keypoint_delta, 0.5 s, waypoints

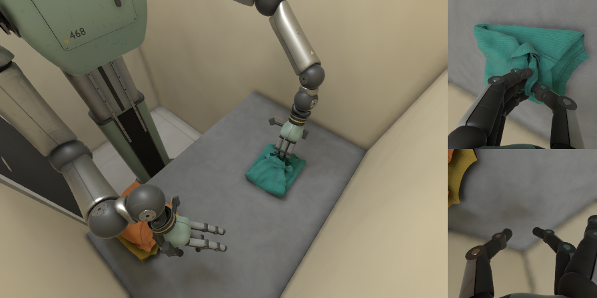R -109 643 107, 25 94 -23, 96 -22 17, 35, tips 0 -27 145, 23 103 129, 0 26 146, -23 102 129. L 221 713 465, -20 91 -36, 53 41 74, 0, tips 0 20 143, 23 7 143, 0 2 145, -23 7 143. Base. Camera 785, -1 82 57, 100 2 0

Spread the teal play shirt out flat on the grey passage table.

R500500500496501499504499501t500500500i500500500m500501500r500500500 L502515506495495492500498499t500494498i500500500m500506497r500500500 B500500500
